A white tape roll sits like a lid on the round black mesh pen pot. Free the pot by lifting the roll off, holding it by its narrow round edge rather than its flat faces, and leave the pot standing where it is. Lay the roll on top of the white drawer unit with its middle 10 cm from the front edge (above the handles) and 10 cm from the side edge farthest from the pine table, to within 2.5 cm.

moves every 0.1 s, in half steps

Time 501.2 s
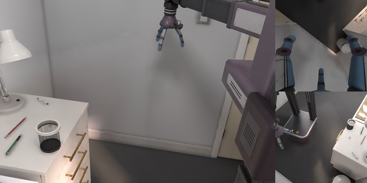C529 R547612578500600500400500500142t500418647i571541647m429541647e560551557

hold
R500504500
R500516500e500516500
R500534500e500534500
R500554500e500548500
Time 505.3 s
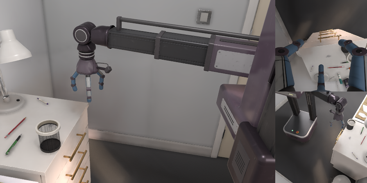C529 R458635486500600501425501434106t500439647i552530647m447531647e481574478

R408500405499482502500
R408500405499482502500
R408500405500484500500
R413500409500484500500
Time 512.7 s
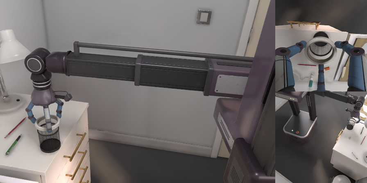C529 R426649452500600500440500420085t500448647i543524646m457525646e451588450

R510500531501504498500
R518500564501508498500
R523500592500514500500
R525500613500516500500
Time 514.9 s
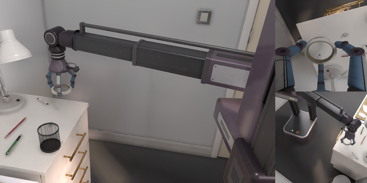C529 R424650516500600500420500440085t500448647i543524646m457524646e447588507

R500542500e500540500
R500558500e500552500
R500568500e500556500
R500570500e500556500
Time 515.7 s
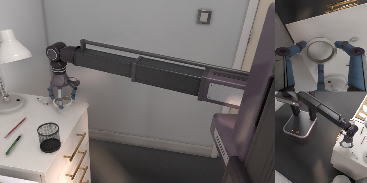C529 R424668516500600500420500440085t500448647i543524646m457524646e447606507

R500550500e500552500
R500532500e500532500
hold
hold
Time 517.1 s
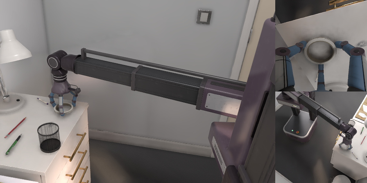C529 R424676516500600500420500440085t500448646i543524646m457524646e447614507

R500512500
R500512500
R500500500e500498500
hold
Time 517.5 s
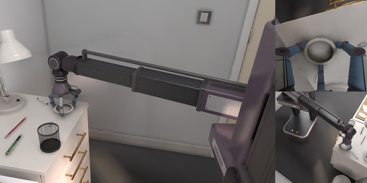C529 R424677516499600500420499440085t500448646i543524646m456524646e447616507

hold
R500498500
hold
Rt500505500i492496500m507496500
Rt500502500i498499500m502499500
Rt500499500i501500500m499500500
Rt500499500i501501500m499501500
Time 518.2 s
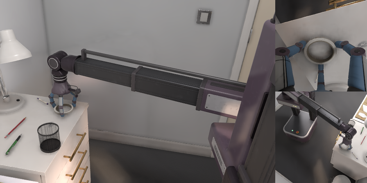C529 R424677516500600500420500440088t500446646i544525646m456525646e447615507

Rt500498500i502501500m498501500
Rt500498500i502501500m498501500
Rt500494500i507504500m493504500
Rt500491500i512507500m488507500
Rt500494500i512508500m488508500
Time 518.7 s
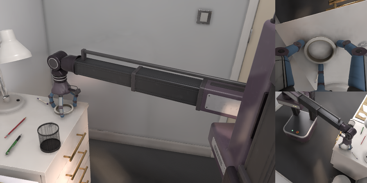C529 R424677516500600500420500440101t500440646i550528646m450528646e447615507

Ri509506500m490506500
Ri502502500m495504500
Ri498499500m501500500
Ri496498500m504498500
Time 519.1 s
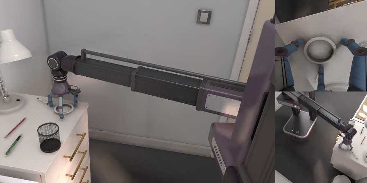C529 R424677516500600500420500440114t500437646i556533646m442534646e447615507

hold
Rm503498500
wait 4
R500488500e500488500
R500472500e500472500
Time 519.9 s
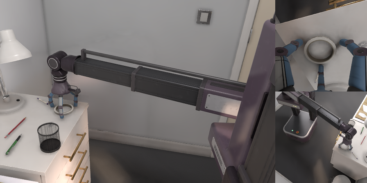C529 R424676516500600500420500440110t500437646i554532646m446531646e447615507

R500452500e500456500
R502438501e500446500
R502428501e500444500
R502430501e500444500
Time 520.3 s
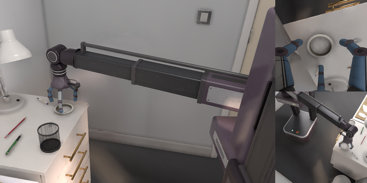C529 R424668517500600500420500440110t500437646i554532646m446531646e447606507

R500432500e500444500
R500438500e500444500
R500450500e500450500
hold
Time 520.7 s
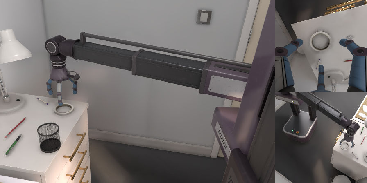C529 R424658517500600500420500440110t500437646i554532646m446531646e447597507

R500488500
hold
hold
hold
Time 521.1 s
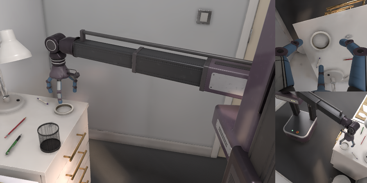C529 R424657517500600500420500440110t500437646i554532646m446531646e447595507

hold
hold
hold
hold
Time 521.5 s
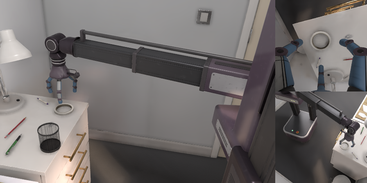C529 R424657517500600500420500440110t500437646i554532646m446531646e447595507

hold
hold
hold
hold
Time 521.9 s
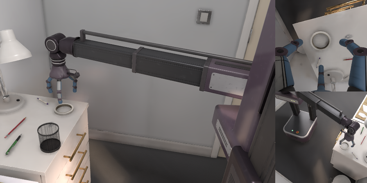C529 R424657517500600500420500440110t500437646i554532646m446531646e447595507

done
